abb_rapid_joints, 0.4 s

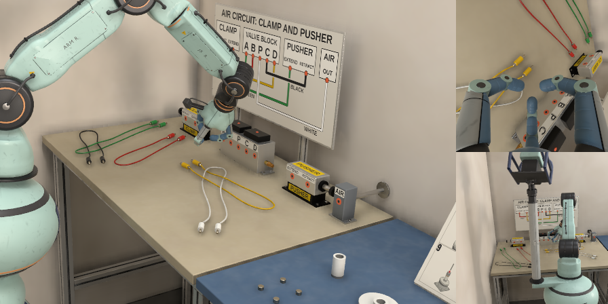R joints 12 38 90 44 63 -70, 524 32 103, 0 60 -80, 86 41 31, 28, tips 0 -22 133, 19 11 133, -19 11 133. Torso joints 278. Base. Camera -370 -1398 671, 53 78 -34, 83 -55 4
MoveAbsJ [12.5,37.6,90.1,43.6,62.6,-70.1], vmax, fine, tool0;
g_MoveTo 27.9;
Set_thumb [0.0,-22.1,132.8];
Set_index [19.0,11.1,132.5];
Set_middle [-18.8,11.1,132.6];
Set_torso [278.3];
Set_base [0.0,0.0,0.0];

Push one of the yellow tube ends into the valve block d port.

MoveAbsJ [10.5,43.9,86.5,43.0,60.3,-72.8], vmax, fine, tool0;
g_MoveTo 27.8;
Set_thumb [0.0,-22.0,132.8];
Set_index [19.3,10.8,132.7];
Set_middle [-19.3,10.8,132.7];
